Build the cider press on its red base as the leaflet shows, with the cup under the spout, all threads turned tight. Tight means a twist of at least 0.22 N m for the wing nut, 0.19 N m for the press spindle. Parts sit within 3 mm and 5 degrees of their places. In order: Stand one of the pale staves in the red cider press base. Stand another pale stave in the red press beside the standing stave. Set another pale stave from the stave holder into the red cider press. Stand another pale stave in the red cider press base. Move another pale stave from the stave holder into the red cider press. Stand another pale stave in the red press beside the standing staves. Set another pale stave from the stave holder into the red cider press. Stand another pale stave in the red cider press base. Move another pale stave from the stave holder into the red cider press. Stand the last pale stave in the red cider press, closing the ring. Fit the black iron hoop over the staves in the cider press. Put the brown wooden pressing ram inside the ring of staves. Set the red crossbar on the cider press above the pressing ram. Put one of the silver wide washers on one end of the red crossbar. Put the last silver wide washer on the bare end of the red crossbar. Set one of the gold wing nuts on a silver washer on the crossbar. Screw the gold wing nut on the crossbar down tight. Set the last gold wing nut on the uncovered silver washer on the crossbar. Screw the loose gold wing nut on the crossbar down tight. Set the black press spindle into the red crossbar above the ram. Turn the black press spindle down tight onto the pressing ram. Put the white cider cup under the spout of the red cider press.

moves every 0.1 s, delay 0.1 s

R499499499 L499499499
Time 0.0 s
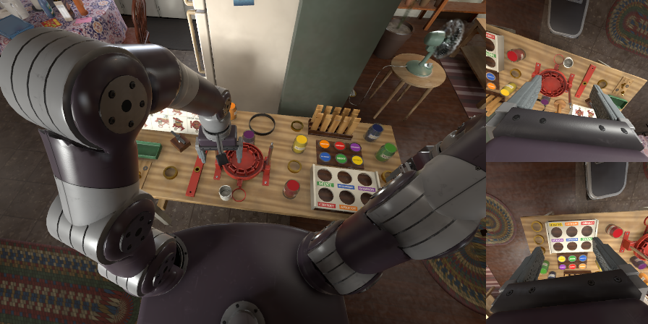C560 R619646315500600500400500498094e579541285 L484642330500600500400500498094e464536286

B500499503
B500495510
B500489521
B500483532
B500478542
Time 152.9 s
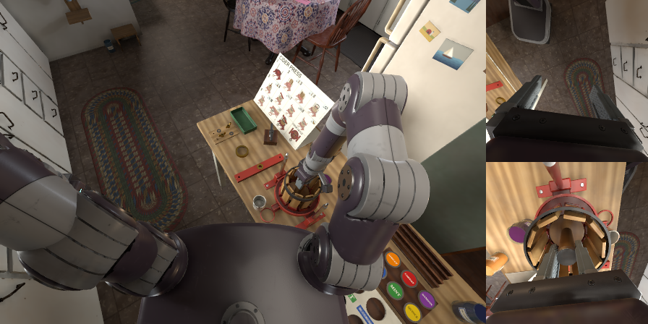C560 R558697336499600501417500445033e557572320 L392653296500600500400500499094e429541274

hold
hold
hold
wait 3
R501501499
R501504499500500500523
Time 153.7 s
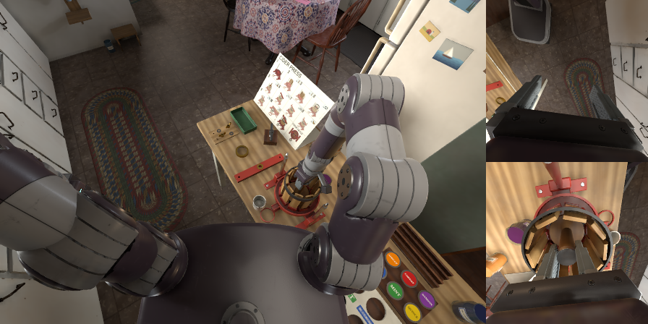C560 R558698336499600501417500445033e557573320 L392653296500600500400500499094e429541274

hold
R500500499
hold
R500498499
R500489499
R501477499
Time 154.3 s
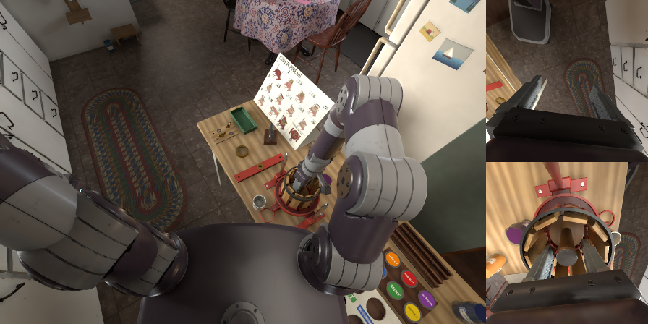C560 R558698336499600501417500445056e557572320 L393653296500600500400500499094e429541274

R501465499
R499458500500499500493
R494460506500493500500
R486466515500484500500
R475480528499471500500
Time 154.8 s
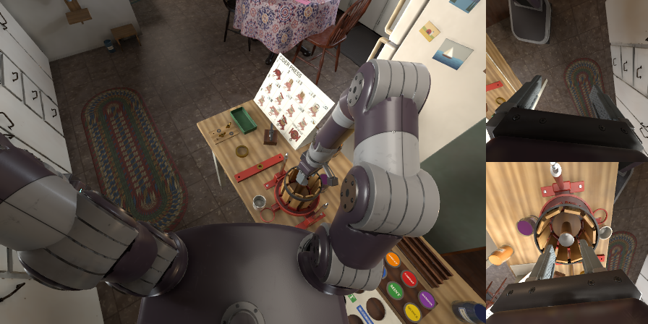C560 R556680338499600501420500439049e553558311 L392653296500600500400500499094e429541275

R466493539499460500500
R461500544500454500500
R460500545500453500500
R460500545500453500500
R461501543501453500500
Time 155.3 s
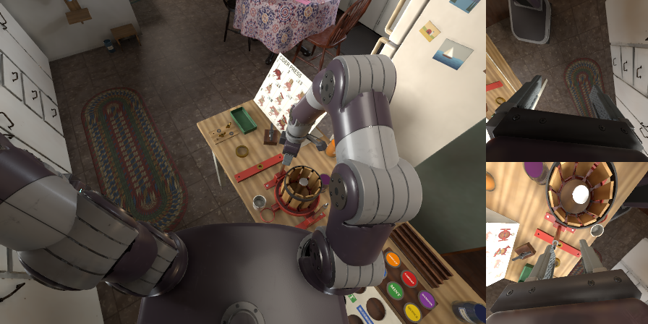C560 R537677358500600499482499402049e541564320 L393653296500600500400500499094e429541274

R464505539501454500500
R469512534501457501500
R478525525501471501500
R487537516501487501500
R494543507
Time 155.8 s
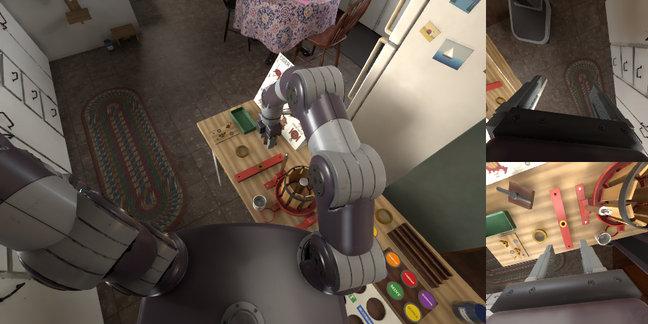C560 R522684376500600499548499412049e533580329 L393653296500600500400500499094e429541274

R499546502
R501547499
R501547498
R501547498
R501547499
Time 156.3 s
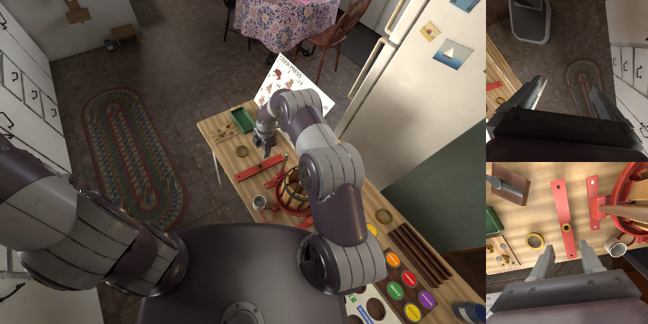C560 R520708377500600499549499413049e531599335 L393653296500600500400500499094e429541274

R502547499
R502545499
R502538498
R501528498
R501516498
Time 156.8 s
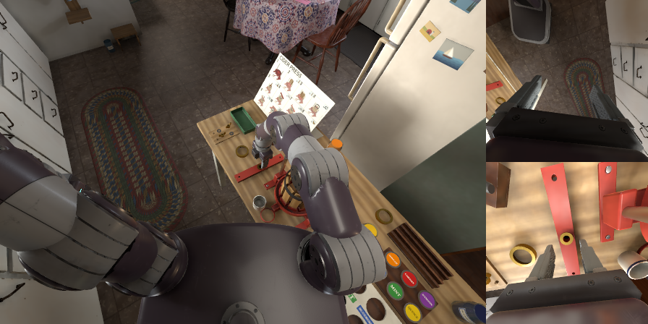C560 R520729377500600499549499413049e531619335 L393653296500600500400500499094e429541274

hold
R501500500
hold
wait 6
R501500499
R501503500
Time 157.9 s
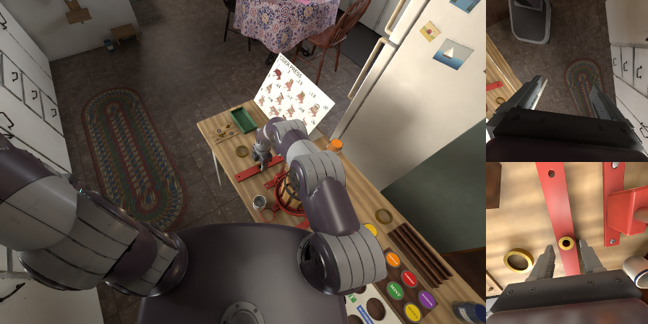C560 R520732377500600500549500413049e531621335 L393653296500600500400500499094e429541274

R501505500
R501505500
R501504500
R501505499
R501505499
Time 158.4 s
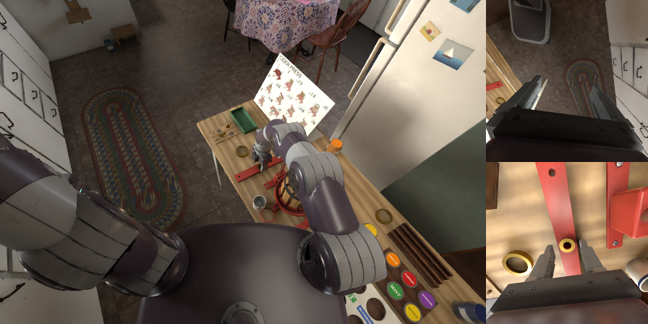C560 R520735377500600500549500413049e531624335 L393653296500600500400500499094e429541274

R501505499
R501505499
R501505499
R501505499
R501506499
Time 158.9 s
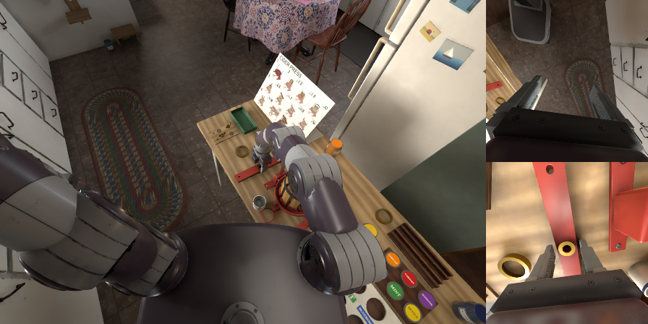C560 R520738377500600500549500413049e532628335 L393653296500600500400500499094e429541274

R501505500
R501505499
R500503499
hold
hold
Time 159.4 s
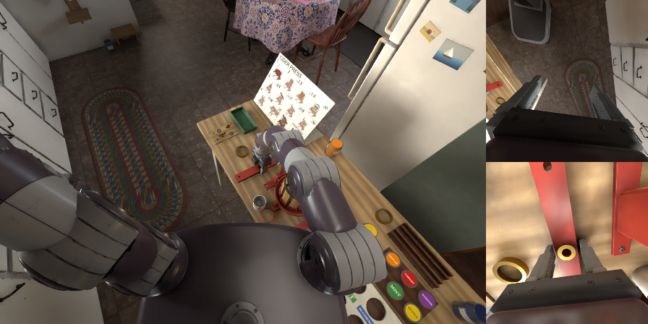C560 R520741377500600500549500413049e532631334 L393653296500600500400500499094e429541274

R501499499500500500460
R501499499500500500460
R501499499500500500490
R501499499500500500490
R501499499500500500490
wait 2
R501488499
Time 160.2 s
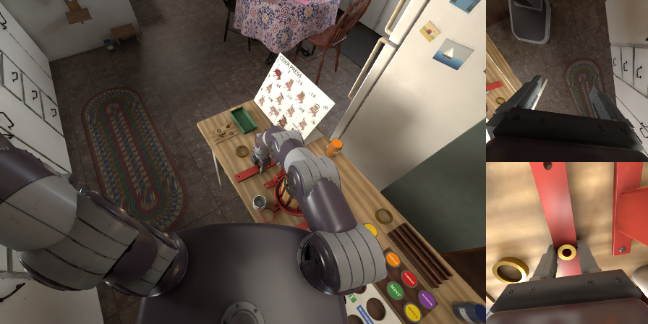C560 R520741377500600500549500413040e532631334 L393653296500600500400500499094e429541274

R501475500
R500456503
R500440500
R500433500
R500434500
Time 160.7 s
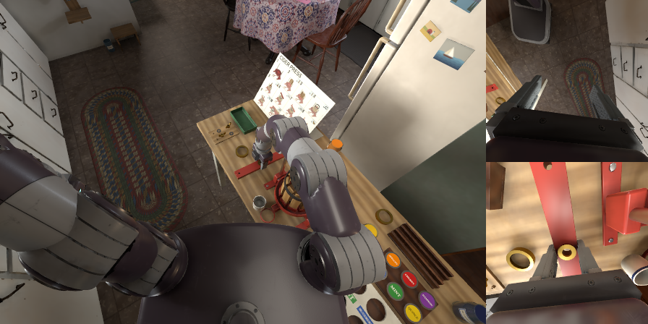C560 R520723376500600500549500413040e531608335 L393653295500600500400500499094e429541273

R500436500
R500436501
R501437500
R503438498501502500500
R512442490501509500500
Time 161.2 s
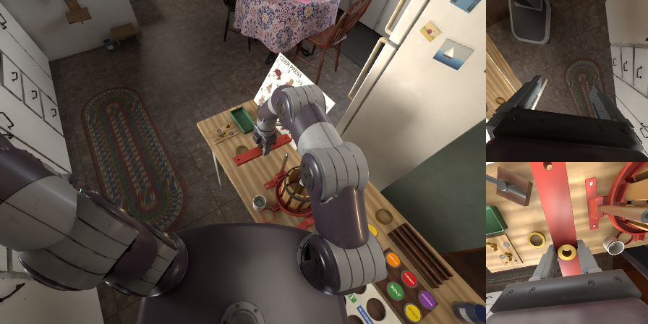C560 R521693376500600500548500412040e533582329 L393653296500600500400500499094e429541273

R522450480500519500500
R533463470500529500500
R539475464500536500500
R543482461500538500500
R543484460500538500500e524474481 Le500501501
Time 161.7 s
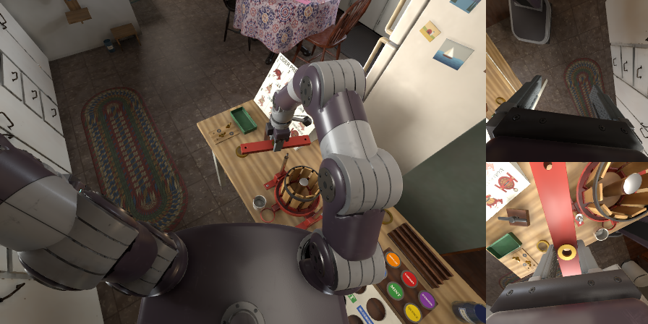C560 R535675364500600501503501400040e543563318 L393653296500600500400500499094e429541274

R543484460500538500500
R542484460500538500500
R542484460500538500500
R542486460500537500500
R538495464500535500500
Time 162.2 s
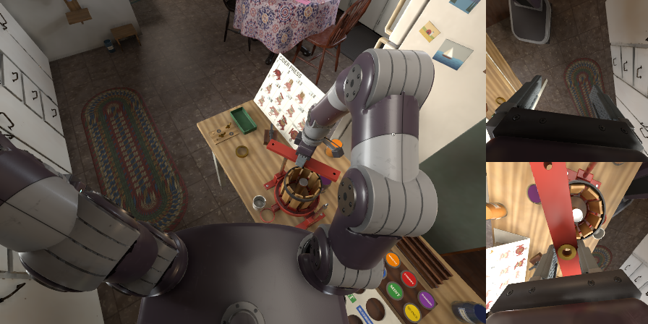C560 R557670344500600501438501422040e555552306 L392653296500600500400500499094e429542274

R532505469499530500500
R520513481499518500500
R509516491
R502510498500501499500
R500502499
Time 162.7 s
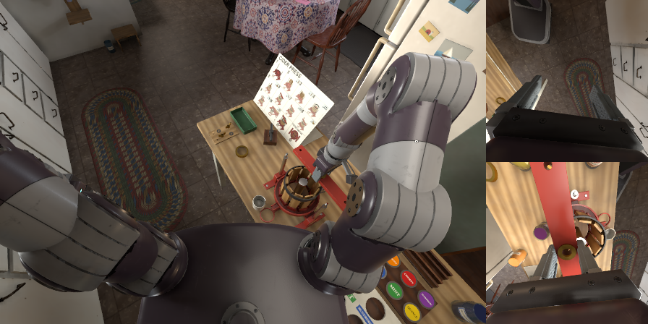C560 R568677334500600500415500448040e561556307 L392653296500600500400500499094e428542274

hold
hold
hold
hold
hold
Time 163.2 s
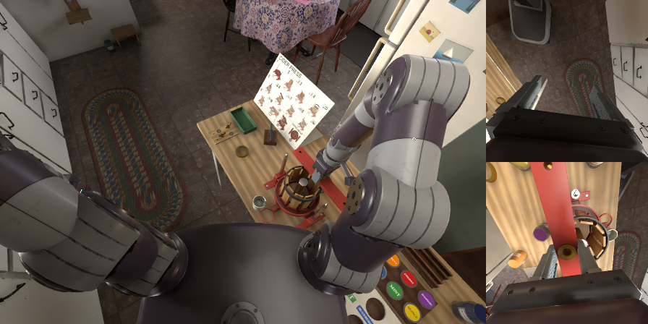C560 R569677334500600500414501448040e561556307 L392653296500600500400500499094e429542274

hold
hold
hold
hold
hold
R493497500
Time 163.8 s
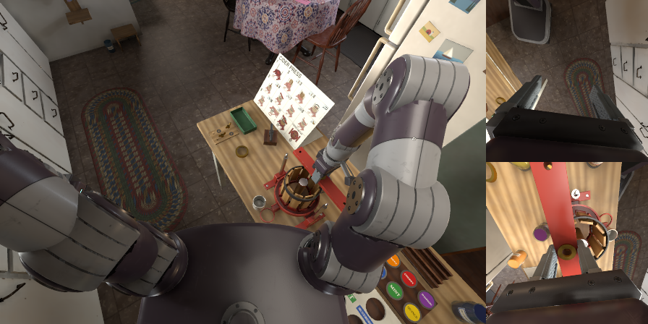C560 R569677334500600500414501448040e561556307 L392653296500600500400500499094e429542274

R485498502
R478499503500500501500
R475499504
R480500503
R488500501
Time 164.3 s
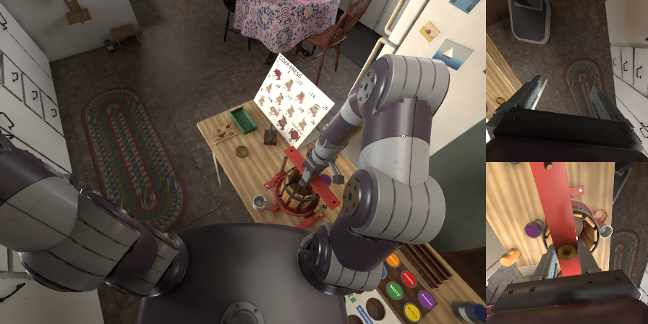C560 R559679336500600500414500448040e556557310 L392653296500600500400500499094e429542274

R495499500
hold
R500499499
R500501499
R500501499
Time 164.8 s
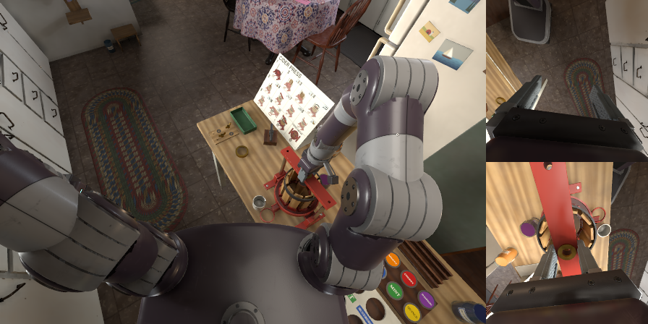C560 R557681336500600500414500448040e555559311 L392653296500600500400500499094e429542274

R500500499
R500499498
hold
R500496498
hold
hold
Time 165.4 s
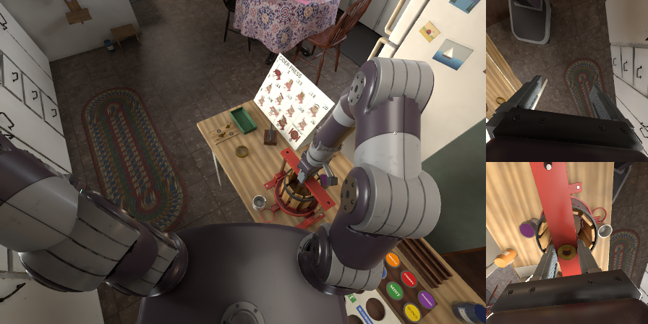C560 R557682336500600500414500449040e555560312 L392653296500600500400500499094e429542274

R500498499
R500500500500500500500
R499500499
R499498498
R500497498
R501497498
